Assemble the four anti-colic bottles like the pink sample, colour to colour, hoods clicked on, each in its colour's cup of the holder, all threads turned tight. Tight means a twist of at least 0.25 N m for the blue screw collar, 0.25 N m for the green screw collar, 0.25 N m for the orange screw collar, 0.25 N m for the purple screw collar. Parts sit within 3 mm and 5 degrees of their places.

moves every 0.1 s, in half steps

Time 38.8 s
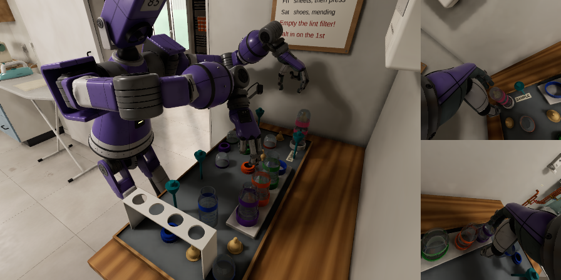C532 R524599385503600500521499402060t515509625i524584626m506584625r490540566e460544365 L578577467500600500408500539053t515488624i524419626m506419626r490460566e520568530

R400506429e418474420
R400514429e414494425
R403518429e411504431
R412526437502500503500e416510442
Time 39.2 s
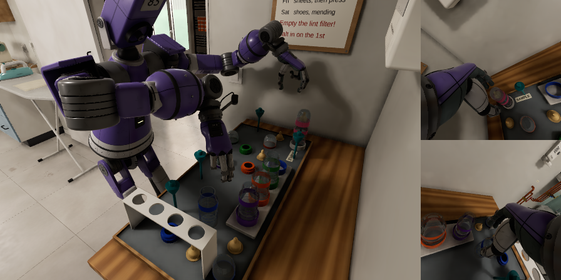C532 R503602370502600500522499402060t515509625i524584626m506584625r490540566e442541349 L578577467500600500408500539053t515488624i524419626m506419626r490460566e520568530

R430536450e433518458
R456538469e458518475
R478538483
R491524494
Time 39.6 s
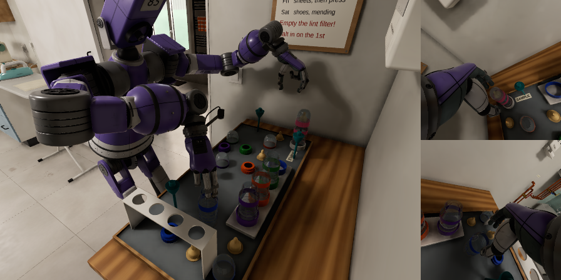C532 R495609364501600501522501402060t515509625i524584626m506584625r490540566e432544343 L578577467500600500408500539053t515488624i524419626m506419626r490460566e520568530

R499510498
hold
hold
R500514500498500501500
